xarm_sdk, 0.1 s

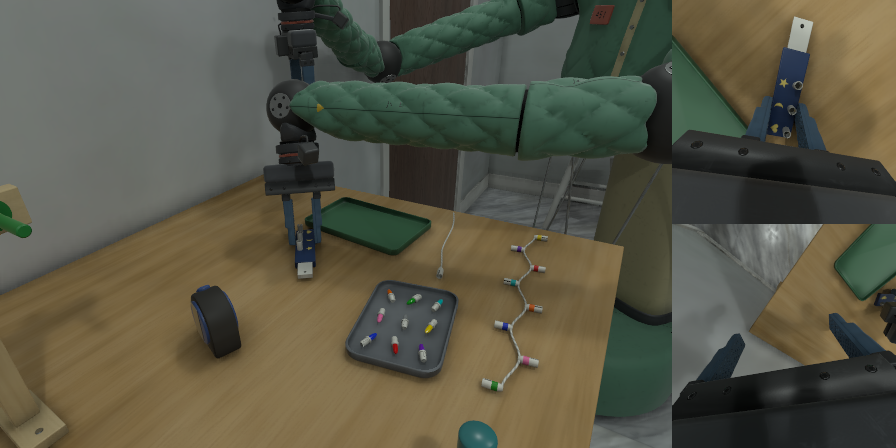R 891 -25 979, 0 0 -100, 0 100 0, 110. L 961 239 798, 7 33 -94, 98 -21 0, 31. Camera 1061 847 1132, -22 -86 -46, -96 27 -6
right.set_servo_cartesian([891.2, -24.8, 979.4, -179.8, -0.1, -180.0])
right.set_gripper_position(850)
left.set_servo_cartesian([961.3, 239.1, 798.0, -179.9, -19.9, 77.7])
left.set_gripper_position(239)

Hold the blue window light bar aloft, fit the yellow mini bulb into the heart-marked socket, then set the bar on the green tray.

right.set_servo_cartesian([892.6, -19.0, 976.6, -180.3, -0.7, -180.7])
right.set_gripper_position(827)
left.set_servo_cartesian([961.1, 240.0, 804.4, -180.0, -20.0, 77.7])
left.set_gripper_position(166)
